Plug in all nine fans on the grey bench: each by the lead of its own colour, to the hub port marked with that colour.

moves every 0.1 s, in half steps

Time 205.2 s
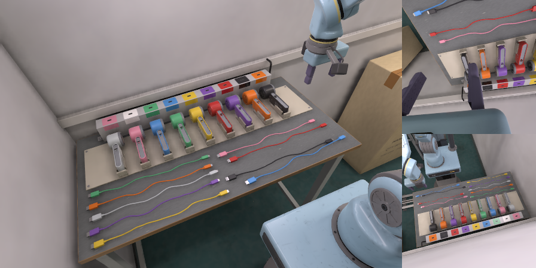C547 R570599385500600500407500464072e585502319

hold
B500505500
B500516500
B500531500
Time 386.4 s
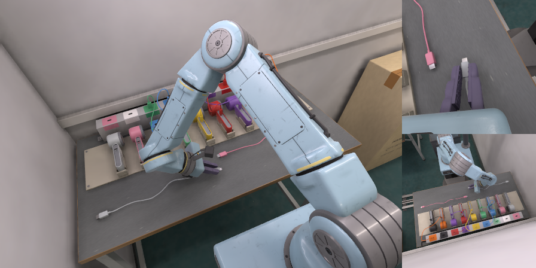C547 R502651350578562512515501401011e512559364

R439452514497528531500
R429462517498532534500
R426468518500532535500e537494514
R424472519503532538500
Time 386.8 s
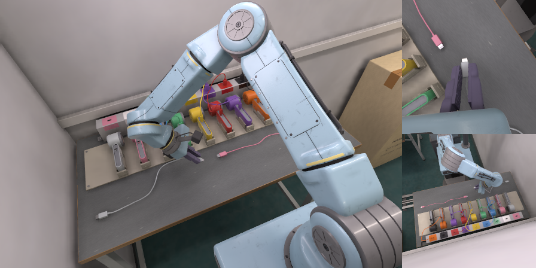C547 R487641353561579496493501400011e521553365

R426474518504534539500
R425474517507534538500
R426478519510534537500e521506512
R424480519514534537500e517508510
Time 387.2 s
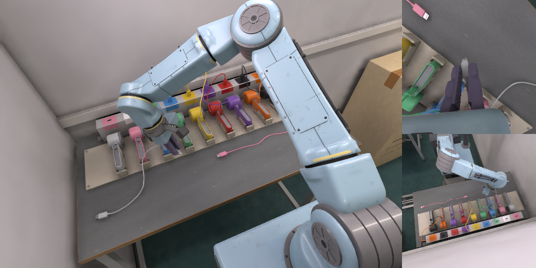C547 R470636358533594489467500405011e527554367

R424482519517534536500e510506507
R424486519518534534500
R424490519519534535500
R425492517522534534500
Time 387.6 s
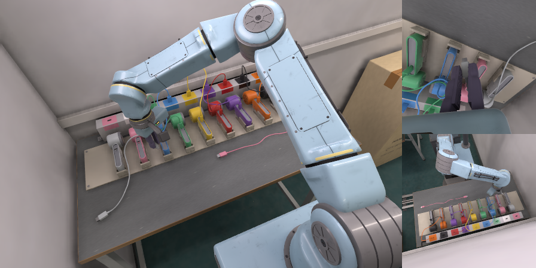C547 R453632362505600497444500417011e527554368

R425494517524534530500e479502493
R424496519526534529500
R424500519527534527500
R424500519531534525500
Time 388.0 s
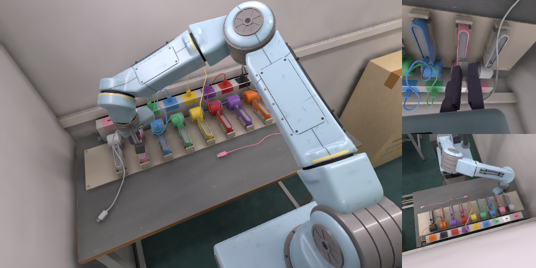C547 R436631366485597518424500435011e520554365

R426502519531532523500e440500469
R429504517532532521500e434508466
R433512518531532518500
R446530513526526511500
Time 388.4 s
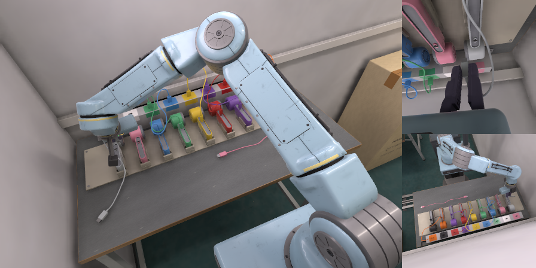C547 R420632370477587544411499455011e506556358

R465544509519516506500
R482538505512508503500
R495524502
R502512501
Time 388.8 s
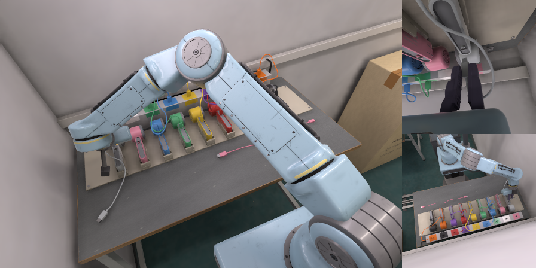C547 R415640372478582554407500462011e498561355

R500504500500500500500
R500500500
hold
R500502500
R499508502
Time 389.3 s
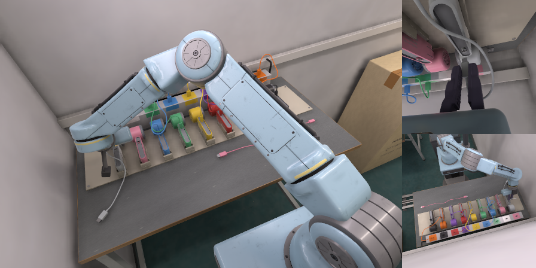C547 R415640372478582554407500462011e498561355

R498514504
R498514504498502499500
R500512500
R500510500
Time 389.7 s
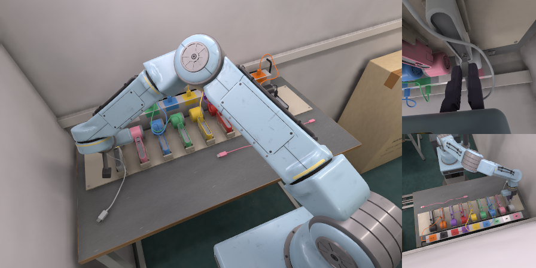C547 R415643372479582553407500463011e497563355

R500510500
R500514500
R500522500
R500528500
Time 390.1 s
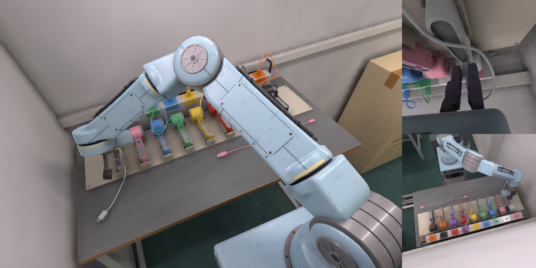C547 R415644372479582554407500463011e496564355

R500532500e496524509
hold
hold
R502512501
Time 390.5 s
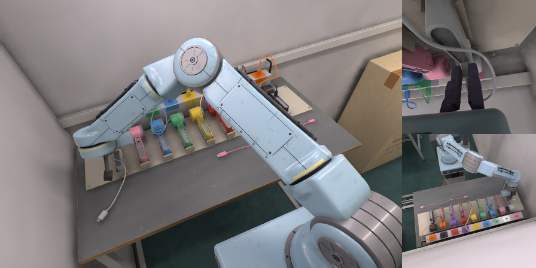C547 R415645372479581555407500463011e496565355

R500500500
R500496500
hold
hold
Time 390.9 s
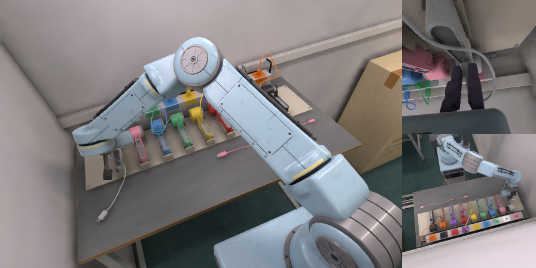C547 R415645372479582553407500463011e497564356

hold
hold
R500502500
R500504500500500500510
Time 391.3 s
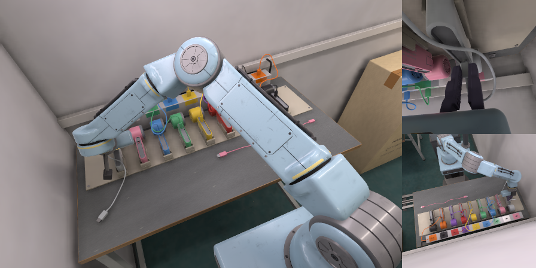C547 R415645372479582553407500463011e497564356

R500504500
hold
hold
R500498500
